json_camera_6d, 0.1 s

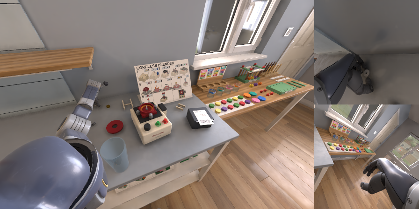R 498 153 312, 19 54 82, 53 -76 38, 26, tips 15 26 125, 24 68 126, 6 67 125, -10 40 66, -21 39 60. L -467 8 850, 0 77 64, 87 31 -38, 20, tips 16 -22 106, 17 -71 107, 6 -44 74, -10 -40 66, -21 -39 60. Base. Head 30 39. Camera 546, 0 -77 -64
{"right": {"position": [0.498, 0.153, 0.312], "rotation": [-0.824, -0.364, 0.435, 0.534, -0.757, 0.377], "gripper": 0.026, "thumb": [0.015, 0.026, 0.125], "index": [0.024, 0.068, 0.126], "middle": [0.006, 0.067, 0.125], "ring": [-0.010, 0.040, 0.066], "little": [-0.021, 0.039, 0.060]}, "left": {"position": [-0.467, 0.008, 0.850], "rotation": [0.488, -0.557, 0.672, 0.873, 0.309, -0.378], "gripper": 0.020, "thumb": [0.016, -0.022, 0.106], "index": [0.017, -0.071, 0.107], "middle": [0.006, -0.044, 0.074], "ring": [-0.010, -0.040, 0.066], "little": [-0.021, -0.039, 0.060]}, "base": [0.000, 0.000, 0.000], "head": [0.518, 0.689]}

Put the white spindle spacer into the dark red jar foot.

{"right": {"position": [0.498, 0.153, 0.312], "rotation": [-0.824, -0.364, 0.435, 0.534, -0.756, 0.378], "gripper": 0.027, "thumb": [0.015, 0.026, 0.125], "index": [0.024, 0.068, 0.126], "middle": [0.006, 0.067, 0.125], "ring": [-0.010, 0.040, 0.066], "little": [-0.021, 0.039, 0.060]}, "left": {"position": [-0.466, 0.011, 0.853], "rotation": [0.488, -0.557, 0.672, 0.873, 0.309, -0.378], "gripper": 0.020, "thumb": [0.016, -0.022, 0.106], "index": [0.017, -0.071, 0.107], "middle": [0.006, -0.044, 0.075], "ring": [-0.010, -0.040, 0.066], "little": [-0.021, -0.039, 0.060]}, "base": [0.000, 0.000, 0.000], "head": [0.518, 0.689]}
